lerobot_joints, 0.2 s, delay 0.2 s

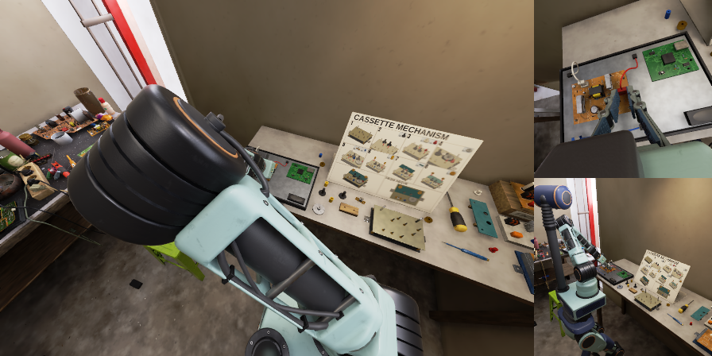R joints -92 44 -45 120 -25 7 87, 444 335 871, 61 -1 -79, -2 -100 -1, 19. Torso joints 335. Base. Camera -12 162 1462, 56 22 -80, 37 -93 0
{"j1.pos": -91.7, "j2.pos": 43.9, "j3.pos": -45.4, "j4.pos": 119.7, "j5.pos": -24.9, "j6.pos": 7.1, "j7.pos": 86.6, "grip.pos": 14, "t1.pos": 334.8, "forward.pos": 0.0, "left.pos": 0.0, "turn_left.pos": 0.0}

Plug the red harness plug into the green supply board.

{"j1.pos": -90.9, "j2.pos": 44.8, "j3.pos": -45.0, "j4.pos": 119.1, "j5.pos": -24.8, "j6.pos": 6.6, "j7.pos": 86.5, "grip.pos": 0, "t1.pos": 334.7, "forward.pos": 0.0, "left.pos": -0.1, "turn_left.pos": 0.0}
